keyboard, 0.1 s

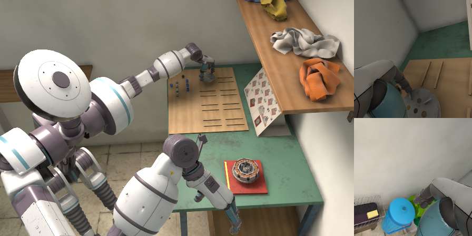R 84 893 507, 0 100 0, 75 0 -66, 119, tips 21 -14 152, 30 130 154, 6 130 155. L 146 1273 1721, -1 100 0, -69 -1 -73, 59, tips 21 -3 153, 22 -111 155, 9 -55 79. Base. Camera 1351, -3 69 72, 100 4 0

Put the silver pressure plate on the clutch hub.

L> d4 r2 s20 e2 x15
